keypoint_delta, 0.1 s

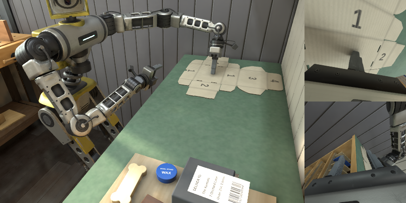R 8 473 1061, 55 9 83, 32 -94 -11, 66. L 288 476 1049, -13 94 -32, -37 -34 -86, 0. Base. Camera 492, -2 52 85, 100 4 0

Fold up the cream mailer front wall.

R503504499501494502500494498 L483506506498498497501501505 B500500500
